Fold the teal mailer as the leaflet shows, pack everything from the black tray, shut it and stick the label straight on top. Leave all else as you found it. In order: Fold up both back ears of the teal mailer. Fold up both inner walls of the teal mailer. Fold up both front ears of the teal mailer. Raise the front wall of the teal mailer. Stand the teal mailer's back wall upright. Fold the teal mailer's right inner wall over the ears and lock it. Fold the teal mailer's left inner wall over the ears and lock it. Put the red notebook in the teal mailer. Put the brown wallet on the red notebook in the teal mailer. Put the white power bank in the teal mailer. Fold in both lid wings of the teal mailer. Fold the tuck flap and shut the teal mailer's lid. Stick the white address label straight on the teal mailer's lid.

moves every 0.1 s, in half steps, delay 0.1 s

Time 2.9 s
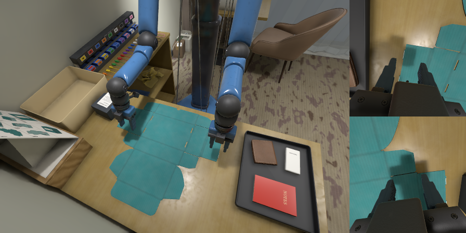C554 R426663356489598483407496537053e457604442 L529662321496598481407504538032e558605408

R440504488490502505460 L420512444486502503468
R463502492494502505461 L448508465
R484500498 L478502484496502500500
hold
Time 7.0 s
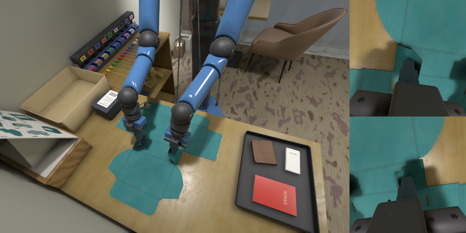C554 R448670341498596473408509538000e463599434 L485671325482596479408491538000e539594401

R510542495 L490540503497500494500
R504522498500500502500 L496522500
R502498502 L500500502
R500476502 L500476502
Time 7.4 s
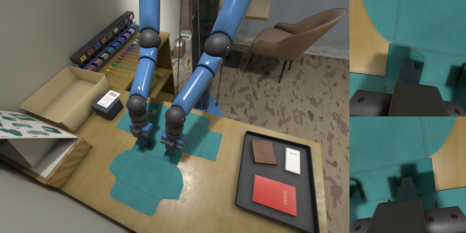C554 R450676340494596474408505539000e464597431 L484676326486596478408495538000e536591399

R498432498 L500434498
R493402507 L510402501
R466418542500500502500 L553416506498500498500
R436450579503500506500 L600448510498500496500
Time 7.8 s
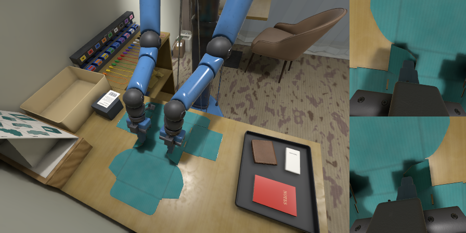C554 R449661341495596474408505538000e464602438 L485662326485596478408495538000e542599405

R418480599503500506500 L628480513499500494500
R409498604503500506500 L638498509499500492500
R407508604505500506500 L640508509497500492500
R409508604505500508500 L640508509497500492500
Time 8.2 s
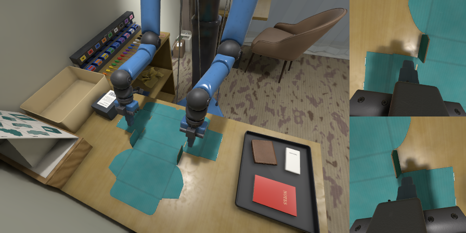C554 R431657362491596475408501538000e460610454 L513658328490597476408500538000e556608415

R411512604503500508500 L636512510497500492500
R416520599503500506500 L628520511497500494500
R439548573502500504500 L593548508500500496500
R466578542502500504500 L553576504500500496500
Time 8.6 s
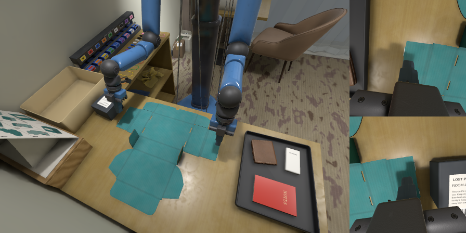C554 R413661384487596477408497538000e460614467 L541662330493596474408504538000e566613422

R486584518 L522582502
R496572504 L506572501
R500544500 L500546500
R500518500 L498518500
